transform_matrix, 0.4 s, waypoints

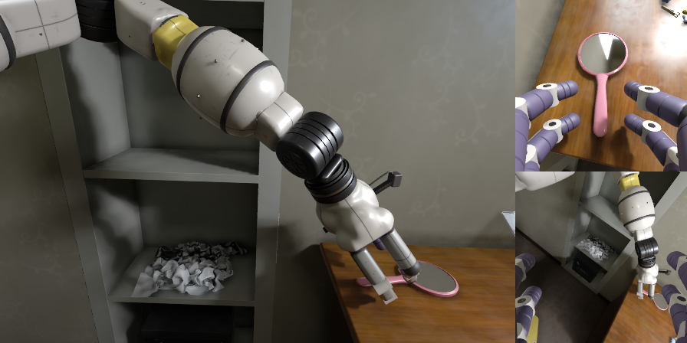R 437 25 1227, 10 86 -49, 93 9 35, 202, tips 29 -117 235, 29 116 235, -29 116 235, -29 -116 235. L 884 310 807, 59 -11 -80, -30 -95 -9, 71, tips 30 48 235, 29 -48 235, -29 -48 235, -29 52 235. Camera 424 17 1165, 43 85 -31, 89 -45 3
right matrix: -0.346 0.933 0.103 0.437 0.495 0.088 0.864 0.025 0.797 0.350 -0.492 1.227; gripper: 0.202; thumb: 0.029 -0.117 0.235; index: 0.029 0.116 0.235; middle: -0.029 0.116 0.235; ring: -0.029 -0.116 0.235
left matrix: 0.753 -0.302 0.585 0.884 -0.294 -0.949 -0.111 0.310 0.589 -0.089 -0.803 0.807; gripper: 0.071; thumb: 0.030 0.048 0.235; index: 0.029 -0.048 0.235; middle: -0.029 -0.048 0.235; ring: -0.029 0.052 0.235

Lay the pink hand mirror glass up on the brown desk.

right matrix: -0.346 0.932 0.104 0.437 0.495 0.088 0.864 0.025 0.797 0.350 -0.492 1.227
left matrix: 0.759 -0.302 0.577 0.869 -0.295 -0.949 -0.109 0.302 0.581 -0.087 -0.809 0.871; index: 0.029 -0.049 0.235; ring: -0.029 0.048 0.235
